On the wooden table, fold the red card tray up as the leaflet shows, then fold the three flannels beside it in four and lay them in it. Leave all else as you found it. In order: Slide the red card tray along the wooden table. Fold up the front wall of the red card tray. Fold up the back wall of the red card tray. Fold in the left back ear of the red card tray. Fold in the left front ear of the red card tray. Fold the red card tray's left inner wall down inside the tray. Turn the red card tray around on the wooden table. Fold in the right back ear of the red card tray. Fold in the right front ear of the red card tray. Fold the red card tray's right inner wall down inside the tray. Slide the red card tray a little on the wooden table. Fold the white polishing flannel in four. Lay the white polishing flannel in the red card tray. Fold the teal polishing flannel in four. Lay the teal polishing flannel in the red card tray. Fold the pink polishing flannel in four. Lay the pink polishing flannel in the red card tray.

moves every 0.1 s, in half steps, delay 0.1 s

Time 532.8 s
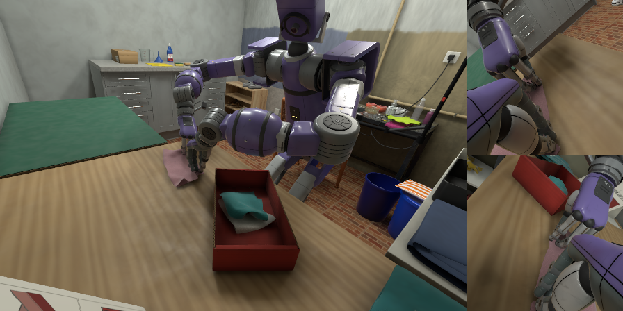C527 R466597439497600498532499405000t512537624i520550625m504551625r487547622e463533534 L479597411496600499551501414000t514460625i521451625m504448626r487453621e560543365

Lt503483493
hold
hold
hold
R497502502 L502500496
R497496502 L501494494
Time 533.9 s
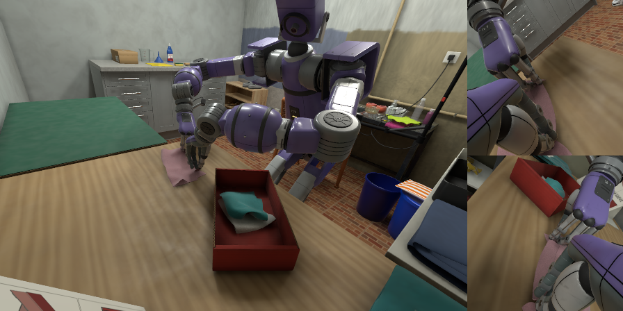C527 R465593439497600498532499405000t512536624i521549625m503549625r487547622e463532534 L478593410497600499552501414000t514456623i522450625m504452625r487453621e559541364

R492474495 L491474497
R494484499 L494484499
Lt502495499i498504499m501500499r500496500
Lt501500500i499501500m500498500
Lt501500500i499501500
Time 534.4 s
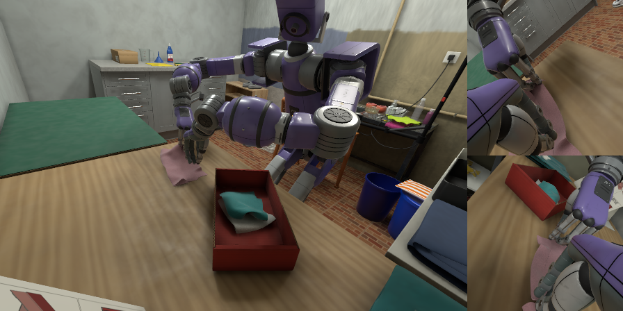C527 R464588439497600498532499405000t512536624i521549625m503549625r487547622e462530534 L477588409497600499552501414000t514457624i522449626m504451625r487452621e558539364

L500500500t501500499i500501499
Lt501499499
Lt501498499
Lt501496499m500501500
Li500499500m500501499
hold
Lt501497499
Lt501496499
hold
hold
Li501498500
hold
Lt501497498
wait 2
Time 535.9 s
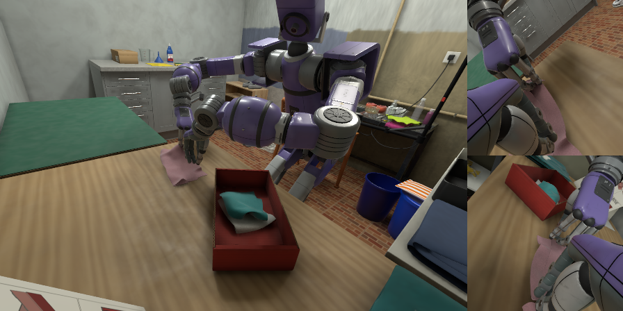C527 R464588439497600498532499405000t512536624i521549625m503549625r487547622e462530534 L477588409497600499552501414000t513460624i522452625m504450625r487449621e558539364

L500502500500502500500t501498499i500496501m500499500r500498500
R502504499 L501502502500504500500t501506501i501487503m500491501r500491501
L501504502500504500500t501515501i501478502m500482501r500482501
R503506501 L500504500500504500500t501519500i501476501m500480500r500485500e497496499
Re499494498 L500504500500504500500t501514500i500483500
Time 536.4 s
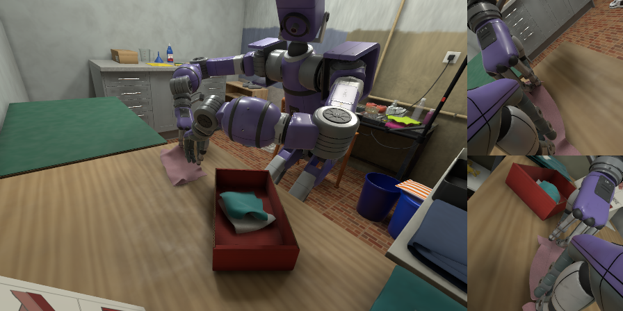C527 R464589438497600498532499405000t512536624i521549625m503549625r487547622e462530534 L477589410497600499550501413007t514466624i522444627m503443625r487441622e558539364

R501504502 L501504502500506500500i499492499r500493499
R501504502 L503506501i499498499r500495500
R501506502 L502504499500504500500
R501504502 L500504500500504500500t500499500
R501504502 L501504502500504500500t501499500
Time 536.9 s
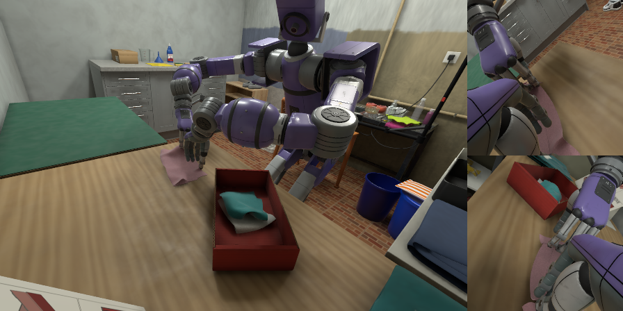C527 R464590439497600498532499405000t512536624i521549625m503549625r487547622e462530534 L477590410497600499546501411036t514480624i522428626m503429625r487428622e557539365

R503506501 L501504502500506500500i499501500
L501504502
R503504501 L501504502500504500500
R501504502 L501504502500506500500
R501506502 L501504502
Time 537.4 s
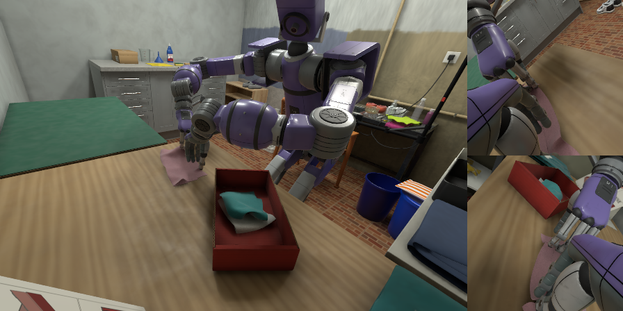C527 R465591439497600498532499405000t512536624i521549625m503549625r487547622e462530534 L478591410497600499542501409035t515479624i521429626m503429625r487428622e556540365

L500504500499504498500
L500504500
R500502500
hold
hold
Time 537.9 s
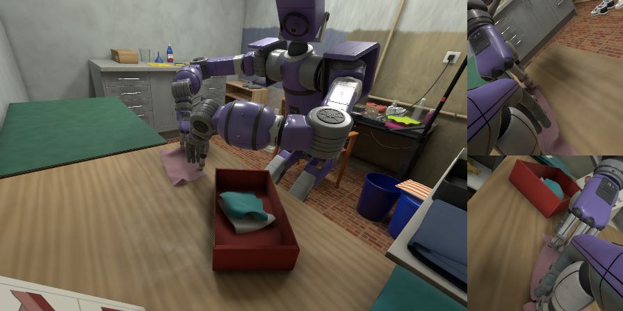C527 R465592439497600498532499405000t512536624i521549625m503549625r487547622e462531534 L478592410497600499539500408035t515479624i521429626m503429625r487428622e555540366

L500508500
L500514500
L500518500
L500518500
L500518500
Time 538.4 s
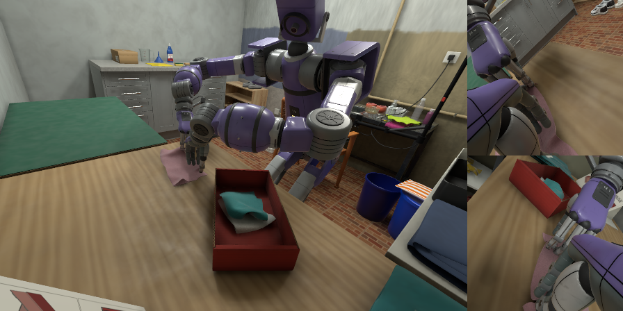C527 R465592439497600498532499405000t512536624i521549625m503549625r487547622e462531534 L478594410497600499539500408035t515479624i521429626m503429625r487428622e556541366

L500516500
L500510500
L502506499500500500500
Li501499500
Li501498500
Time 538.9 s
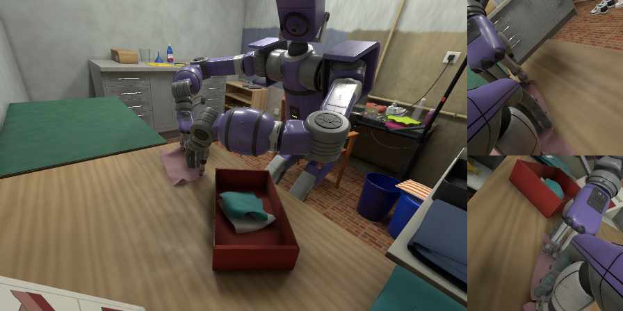C527 R465592439497600498532499405000t512536624i521549625m503549625r487547622e462531534 L478597410497600499539501408035t515479624i521429625m503429625r487428622e556543367

Lt500498500i501503500m501502500r500503500
L500506500t500496500i500504500m501504500r500505500
R502500499 L501506502r500505500
L501506502t500496500i500505500m500504500r500505500
R501502497 Lt500497500i500505500m500504500r500505500
L500506500t500497500m500504500r500505500
